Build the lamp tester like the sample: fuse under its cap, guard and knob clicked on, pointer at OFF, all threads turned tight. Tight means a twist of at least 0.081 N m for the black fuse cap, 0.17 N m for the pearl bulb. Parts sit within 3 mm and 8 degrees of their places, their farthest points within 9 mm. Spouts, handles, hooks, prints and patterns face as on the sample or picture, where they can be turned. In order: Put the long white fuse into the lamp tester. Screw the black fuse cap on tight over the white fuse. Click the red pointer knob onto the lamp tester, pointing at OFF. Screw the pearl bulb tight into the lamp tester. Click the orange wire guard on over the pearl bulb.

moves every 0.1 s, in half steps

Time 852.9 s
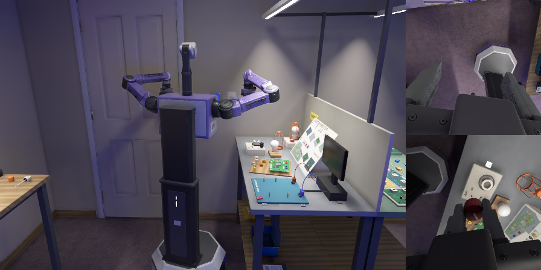C516 R581594758500600500587500550028e605559680 L427599810500600500595500468094e370547750

hold
hold
hold
hold
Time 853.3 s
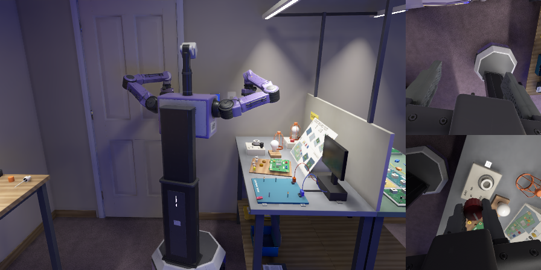C516 R581595758500600500587500550028e605559680 L428599811500600500595500468094e370547750

hold
hold
hold
hold
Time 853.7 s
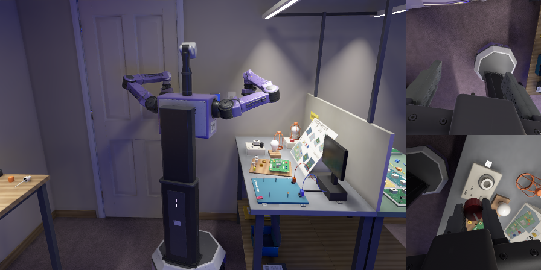C516 R581595758500600500587500550028e605559680 L427599811500600500595500468094e370547750

R500508497500486500500
R501516492500468500500
R502532483500436500500
R506544478500410500500
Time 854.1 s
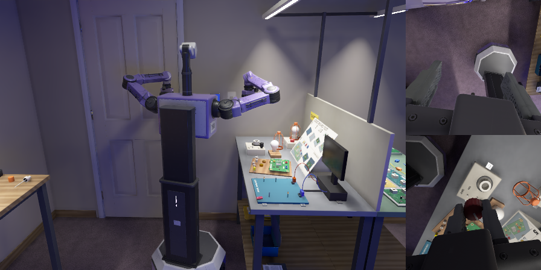C516 R581598756500600500573500568028e605560678 L427599811500600500595500468094e370547750

R508556474500388500500
R510562470500376500500
R509566468500370500500
R509566468500368500500
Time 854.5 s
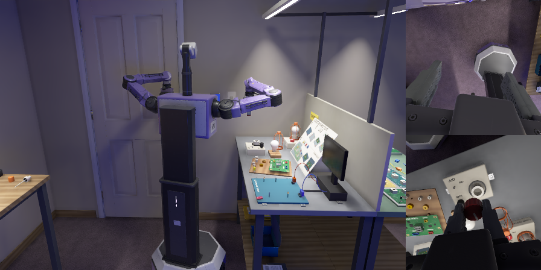C516 R583609751500600500509500600028e607564672 L427599811500600500595500468094e370547750

R507564470500368500500
R507564470500368500500
R507564470500368500500
R509566468500368500500
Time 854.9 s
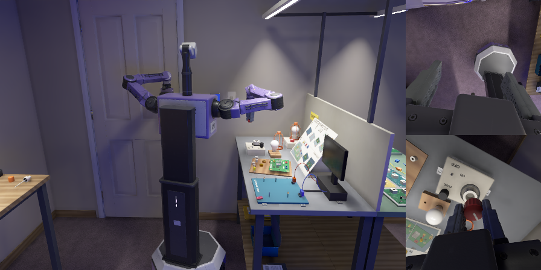C516 R584620746500600500436500577028e608569666 L427599811500600500595500468094e370547750

R509566468500368500500
R509566468500368500500
R507564470502368499500
R507564470500368500500
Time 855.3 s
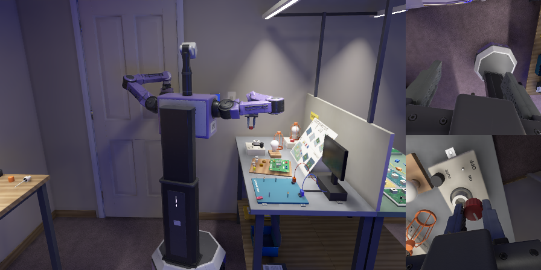C516 R586631741500600500400500510028e608573661 L427599811500600500595500468094e370547750

R507564470500368500500
R507566470500368500500
R509568471500368500500
R509572471500370500500
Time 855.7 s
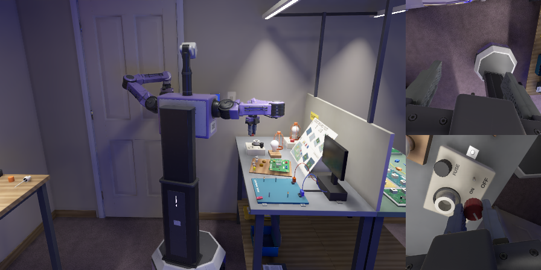C516 R587643736500600500423500437028e608578655 L427599811500600500595500468094e370547750

R509576471500380500500
R506576475500398500500
R504564482500430500500
R503548490500462500500
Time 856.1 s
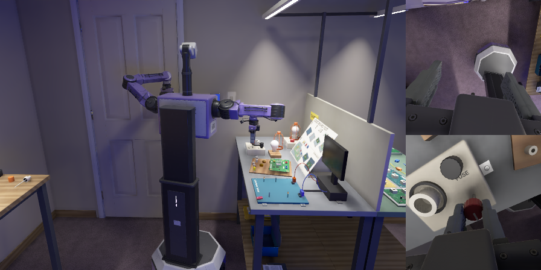C516 R588655732500600500468500405028e607581652 L427599811500600500595500468094e370547750

R500528497
R500512500
hold
hold
R500504500500502500500
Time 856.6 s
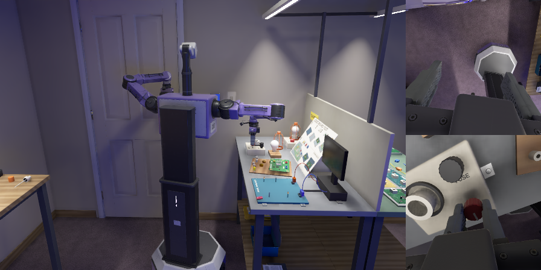C516 R588658732500600500471500404028e607581653 L427599811500600500595500468094e370547750

R500510500500506500500
R500514500
R500516500
R500516500
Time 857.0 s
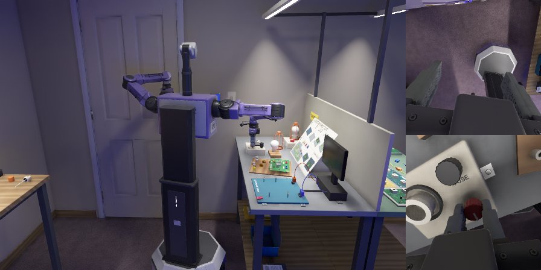C516 R588660732500600499469499405028e607581654 L427599811500600500595500468094e370547750

R500520500
R500522500
R500526500
R500526500
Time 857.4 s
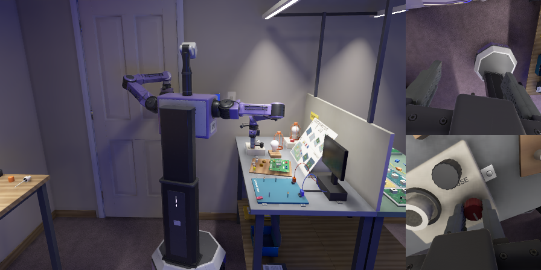C516 R588663732500600500469500405028e608580655 L427599811500600500595500468094e370547750

R500532500
R500538500
R502544499
R500546500500500503500
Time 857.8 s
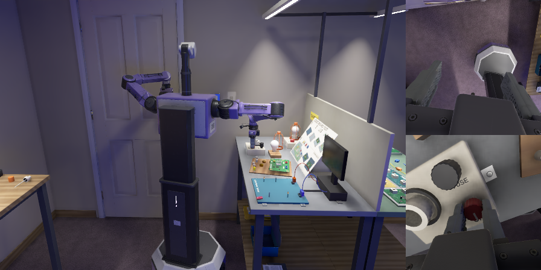C516 R588663731501600500469501405028e608580656 L427599810500600500595500467094e370547750

R500544500
hold
R506506508498500501500
hold
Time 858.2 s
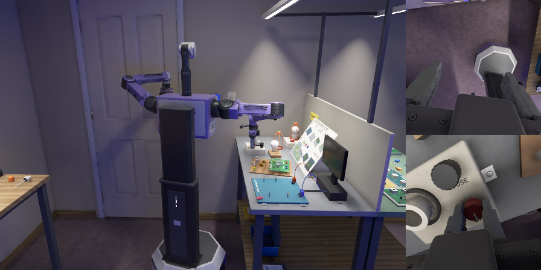C516 R588663731501600500468501405028e608580656 L427599810500600500595500467094e370548750

R506506508
L502500503
hold
R506504505 L504504505
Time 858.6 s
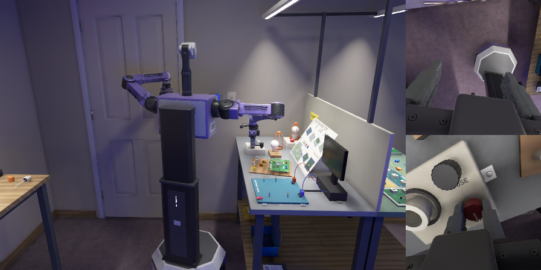C516 R588663731500600500468500405028e608580656 L427599810500600500595500468094e370548750

R505504504 L505502506
R504502502
R504500502
R503500500
R503498500
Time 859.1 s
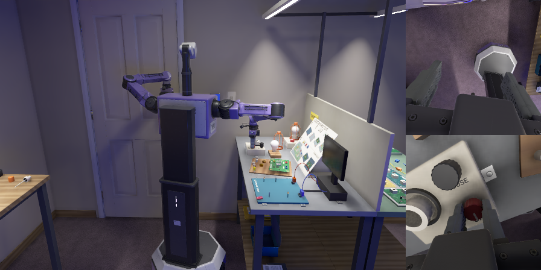C516 R588663731500600500469500405028e608581655 L427599811500600500595500468094e370547750

R502496499502500499500
R502494499
L502500499
hold
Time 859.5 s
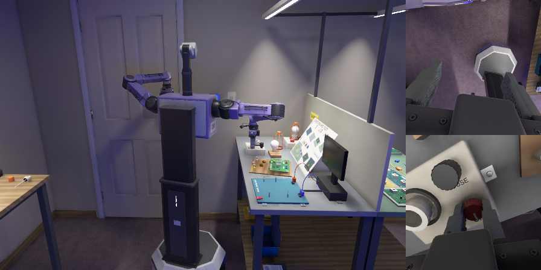C516 R588663731500600500468500405028e607581654 L428599811500600500595500468094e370547750

hold
hold
R502494499502500499540 L499500498
R502494499502500499540
R502494499502500499539
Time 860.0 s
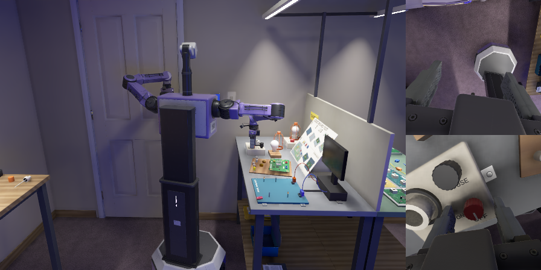C516 R589662731501600501468501405069e607581654 L428599811500600500595500467094e370547750

R500498500500500500500
R500498503
R500486503 L498502501
R503472500500498500500
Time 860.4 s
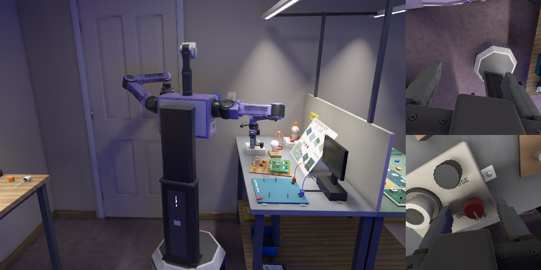C516 R589661732501600500468500405069e607581654 L428599811500600500595500468094e370547750

R512454499500494500500
R530442497500486500500
R562436496500476500500
R591438495500466500500
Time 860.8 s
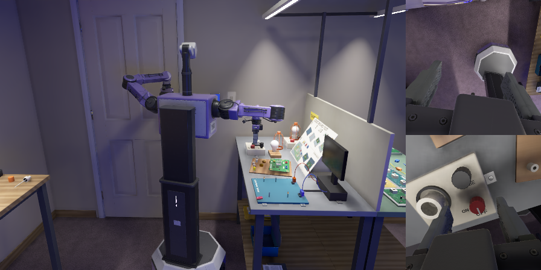C516 R593653731501600501475501403069e606582650 L427599811500600500595500468094e370547750

R610442493500458500500
R618448492499454498500 L503500500
R621454492499452498500
R614464492499456498500
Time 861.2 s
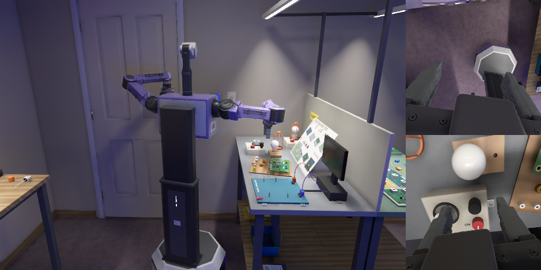C516 R615642730500600501504501400069e605584646 L428599811500600500595500468094e370547750

R598482494499462498500
R572500496499472498500
R543516498499482498500
R519524498
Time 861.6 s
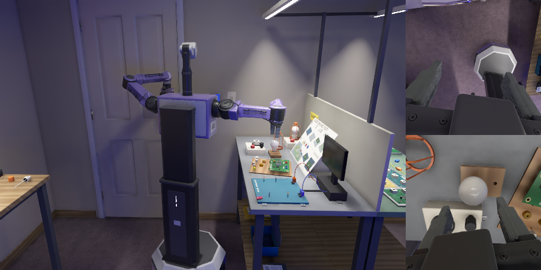C516 R626642729500600501519501402069e606583648 L428599811500600500595500468094e370547750

hold
hold
R500502500
hold
hold
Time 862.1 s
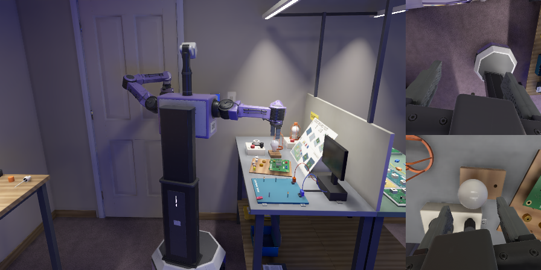C516 R627644729501600500521500402069e606583648 L428599811500600500595500468094e370547750

R501512502
R501526502
R501546502
R501558502
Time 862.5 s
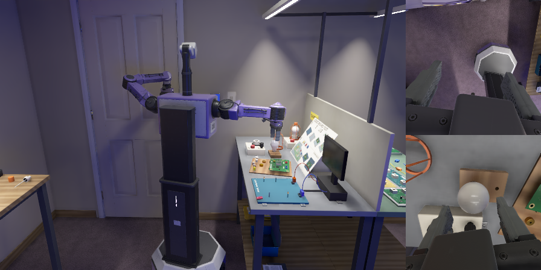C516 R627649729501600500521500402069e606582649 L428599811500600500595500468094e370547750

R500564500
R500564500
R500556500
R500544500
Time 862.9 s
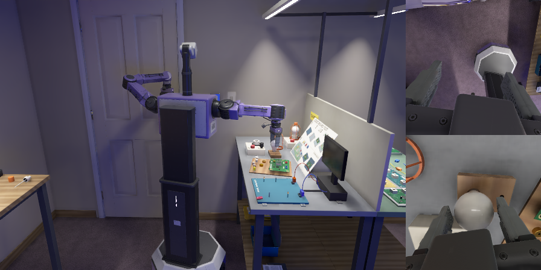C516 R627660729501600500521500402069e607582651 L428599811500600500595500468094e370547750

R500528500
hold
hold
hold
R499498498500500500486
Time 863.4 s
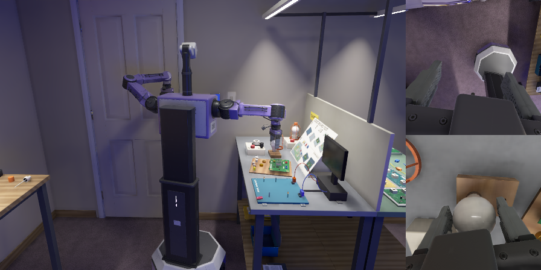C516 R627662730501600500521500402069e607581652 L428599811500600500595500468094e370547750

hold
R500500500
hold
R500498500
R500488500
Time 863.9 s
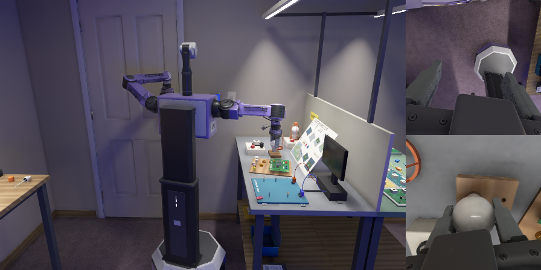C516 R627662730501600500521500402057e607581652 L428599811500600500595500468094e370547750

R498474501
R495448504501498502500
R487426510501492502500
R467412522498480501500
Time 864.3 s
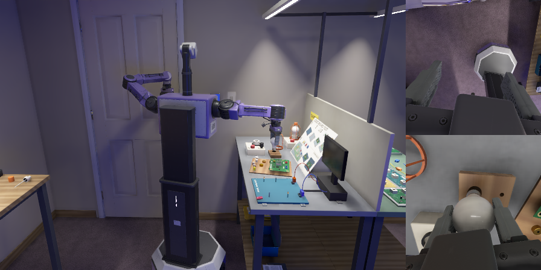C516 R627655730500600501522501402057e607582650 L428599811500600500595500468094e370547750

R446414538498464501500
R423428555497450500500
R412444566500440500500 L498500501
R404460569500436500500
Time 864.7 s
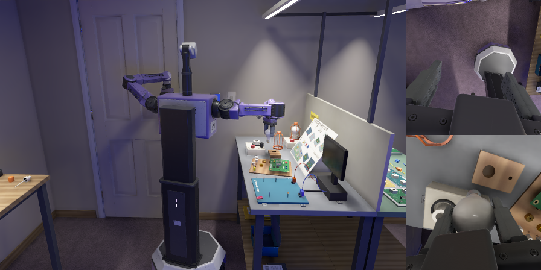C516 R616642738500600500546500411057e608578655 L428599811500600500595500468094e370547750

R406470568500438500500
R417486559500446500500
R433502547500456500500
R458518531501472502500
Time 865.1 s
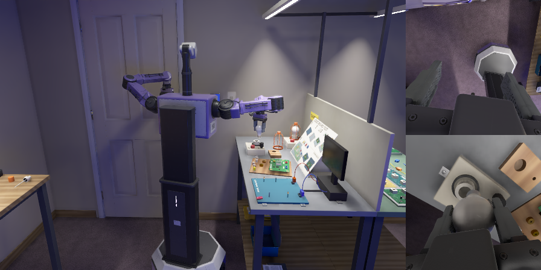C516 R602639748501600500571499429057e608571666 L427599811500600500595500468094e370547750

R479524516501486502500
R495518504
R499510498
hold
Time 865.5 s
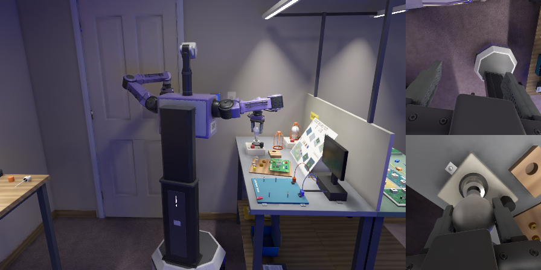C516 R598642751500600500577500436057e608570669 L428599811500600500595500468094e370547750

R500500500
hold
hold
R500508500
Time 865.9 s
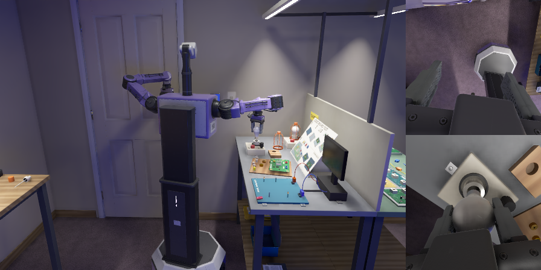C516 R598642750500600500577500436057e608570669 L427599811500600500595500468094e370547750

R500514500
R500520500
R500520500
R500522500
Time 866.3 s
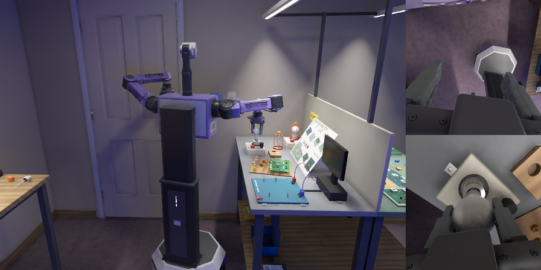C516 R598645751500600500577500436057e608571669 L428599811500600500595500468094e370547750

R500520500
R500518500
R502516499500504500500
R502512499500526500500
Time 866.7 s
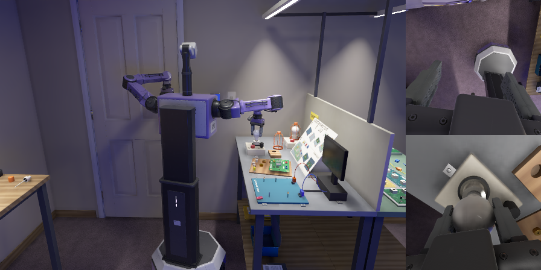C516 R598648751500600500576500436057e608571670 L428599811500600500595500468094e370547750

R500506500500556500500
R500504500500590500500
R500504500500616500500e502514499
R498504501500630500500
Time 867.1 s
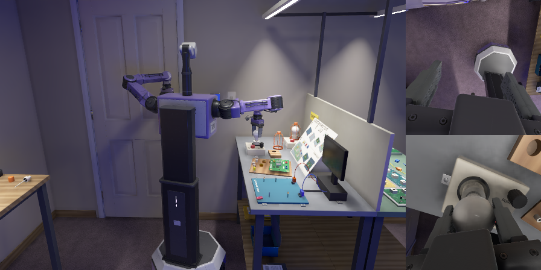C516 R598649750500600500550500414057e608572670 L427599811500600500595500468094e370547750

R498504501500636500500 L500500500
R498504501500638500500
R498504501501638502500
R498504501501638502500
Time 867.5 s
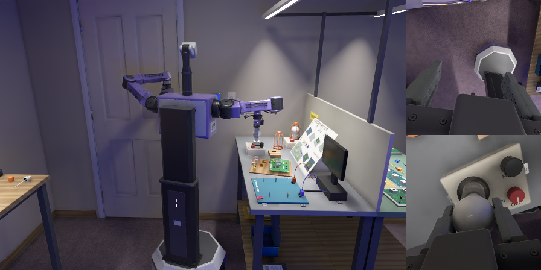C516 R598649750500600500464500407057e609574670 L428599811500600500595500468094e370547750

R498504501501638502500
R498504501500638500500
R498504501500638500500
R498504501500638500500
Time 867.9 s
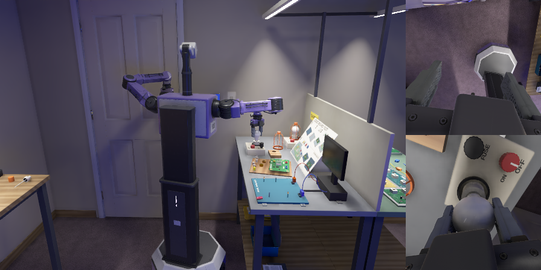C516 R598649750500600500408500461057e609574670 L427599811500600500595500468094e370547750

R498504501500638500500
R498504501500638500500
R498504501501638502500
R498504501501636502500
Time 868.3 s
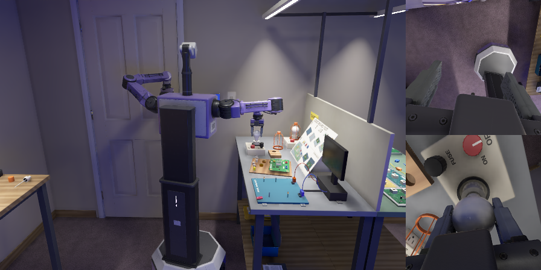C516 R598649750500600500405500531057e609575669 L427599811500600500595500468094e370547750

R498504501501636502500
R498504501501638502500
R498504501501638502500e502514499
R498502501501638502500
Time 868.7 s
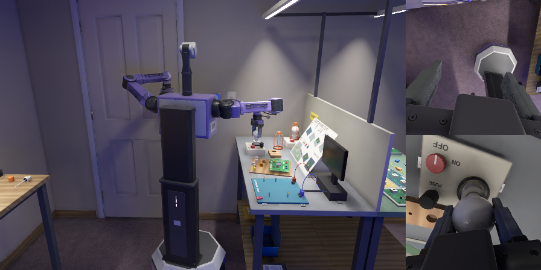C516 R598649750501600500465500594057e609576669 L427599811500600500595500468094e370547750

R498502501501638502500
R498502501501638502500
R498502501501638502500
R498502501501638502500
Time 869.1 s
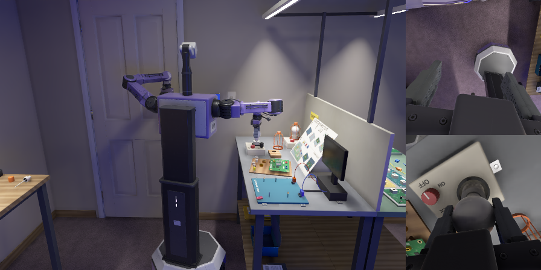C516 R598649750500600500544500590057e609577669 L427599811500600500595500468094e370547750

R498502501501638502500
R498502501501636502500
R498502501500632500500
R498502501500616500500
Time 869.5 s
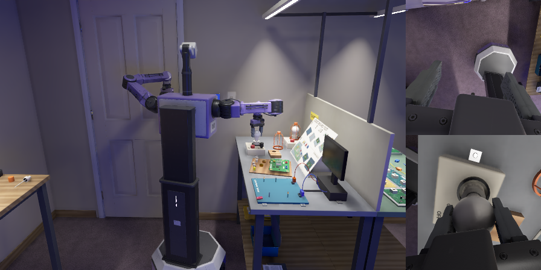C516 R598649750500600500592500539057e609577669 L428599811500600500595500468094e370547750

R498502501500592500500
R498502501500558500500
hold
hold
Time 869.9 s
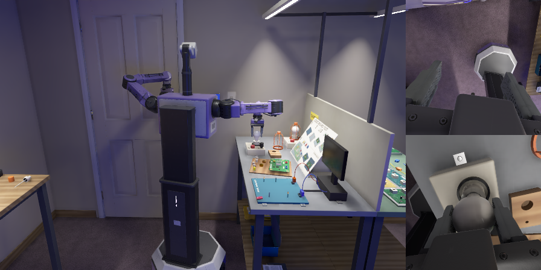C516 R598649750500600500599500488057e609578669 L428599811500600500595500468094e370547750

hold
hold
R498502501500472500508
R498502501500444500500
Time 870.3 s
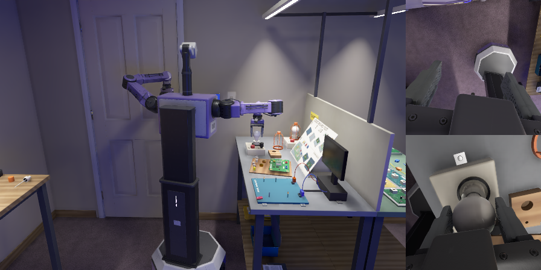C516 R598650750500600500600500495065e609578669 L427599811500600500595500468094e370547750

R500500500502408499500
R502500499500386500500
R502500499500372500500
R500500500500368500500
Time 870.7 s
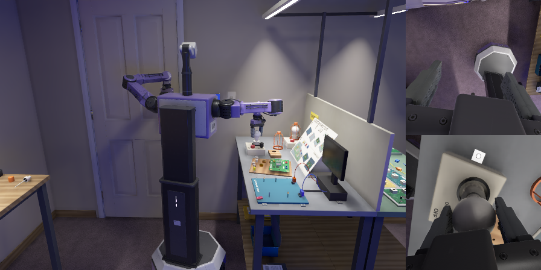C516 R598650750500600500587500549065e609577669 L427599811500600500595500468094e370547750

R500500500500368500500e501504502
R500498500500368500500
R502498499500366500500
R502498499500366500500
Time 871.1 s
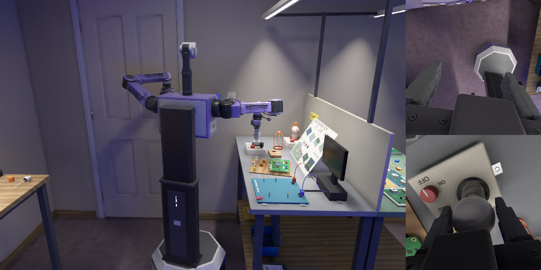C516 R598650750500600500527500596065e609577669 L427599811500600500595500468094e370547750

R500500500502366499500
R500500500500366500500 L500500500
R498500501500366500500
R500500500500368500500
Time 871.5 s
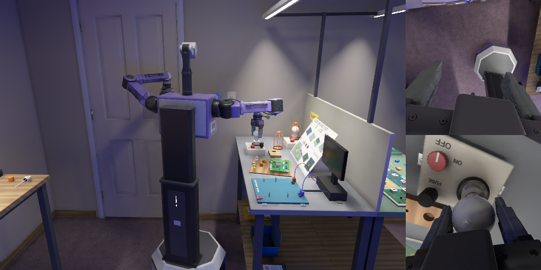C516 R598650750500600500442500581065e609576669 L427599811500600500595500468094e370547750

R500500500500368500500
R500500500500368500500
R500500500500366500500
R500498500500366500500
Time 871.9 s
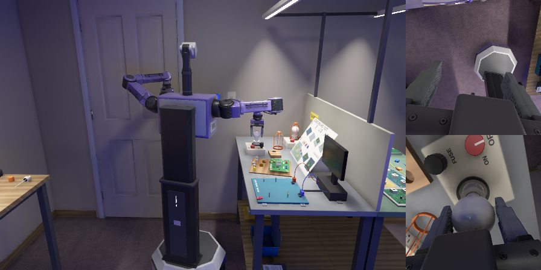C516 R598650751500600500404500526065e609575670 L428599811500600500595500468094e370547750

R500500500500366500500
R500498500500366500500
R499500498500366500500
R500498500500368500500e500502497
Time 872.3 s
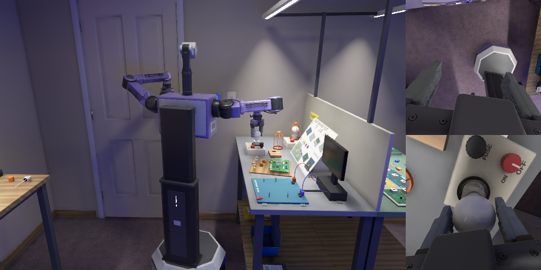C516 R598650750500600500419500441065e609574670 L428599811500600500595500468094e370547750

R499500498500368500500
R500500500500368500500
R500500500500366500500
R500500500500366500500
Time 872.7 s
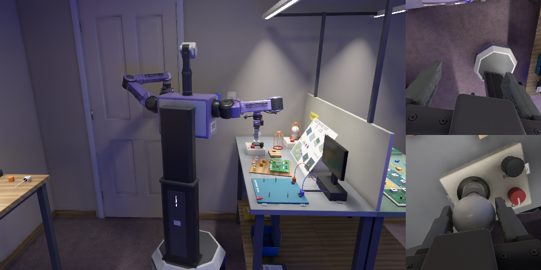C516 R598650750500600500484500401065e609574670 L428599811500600500595500468094e370547750

R500500500500366500500
R500500500500366500500
R500498500500366500500
R500498500500370500500
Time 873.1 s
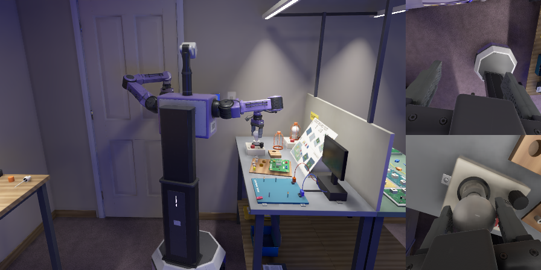C516 R598650750500600500551500414065e608572670 L427599811500600500595500468094e370547750

R500500500500388500500
R500500500499410498500
R502500499499444498500
hold
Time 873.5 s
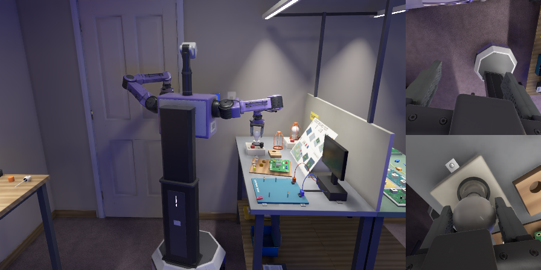C516 R598649750500600500591500458065e608571670 L428599811500600500595500468094e370547750

hold
hold
hold
R500500500500526500490
R498500501500556500500
